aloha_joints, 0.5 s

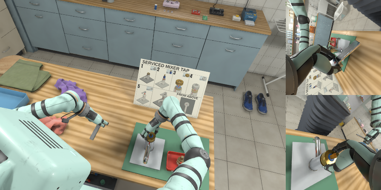R joints 56 37 -51 63 137 -114 -63, 474 -170 137, 0 -1 -100, -66 75 0, 42, tips 11 11 104, 18 66 105, 4 65 105. L joints 44 46 -44 112 94 -71 -33, 433 69 211, 41 -10 -91, 24 97 0, 21, tips 13 -20 104, 18 -53 106, 4 -54 105. Torso joints 354. Base. Camera -51 -203 1001, 67 11 -74, 23 -97 6
[0.771, 0.798, -0.770, 1.961, 1.647, -1.244, -0.575, 0.26, 0.013, -0.020, 0.104, 0.018, -0.053, 0.106, 0.004, -0.054, 0.105, 0.985, 0.640, -0.884, 1.105, 2.397, -1.985, -1.099, 0.52, 0.011, 0.011, 0.104, 0.018, 0.066, 0.105, 0.004, 0.065, 0.105, 0.354, 0.000, 0.000, 0.000]

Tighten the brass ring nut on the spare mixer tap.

[0.772, 0.799, -0.770, 1.961, 1.647, -1.244, -0.574, 0.07, 0.016, -0.042, 0.098, 0.017, -0.038, 0.100, 0.004, -0.049, 0.103, 0.724, 0.882, -0.799, 1.637, 1.754, -1.169, -0.257, 0.33, 0.016, 0.034, 0.100, 0.017, 0.054, 0.103, 0.003, 0.059, 0.104, 0.354, 0.000, 0.000, 0.000]
